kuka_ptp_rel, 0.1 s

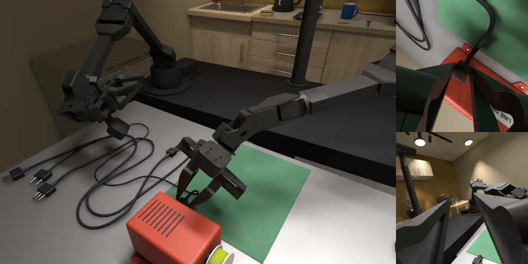R joints 10 41 83 98 119 63, 447 -220 1053, -47 80 38, 86 52 -2, 33. L joints 47 52 48 -19 37 63, 577 -18 899, 62 -37 -70, 6 90 -42, 20. Camera 837 200 1304, -68 -46 -58, -54 84 -4

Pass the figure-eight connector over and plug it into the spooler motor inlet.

L: PTP_REL {A1 -0.09, A2 0.27, A3 -0.60, A4 0.46, A5 0.39, A6 -0.48}
L: GRIP(16.5)
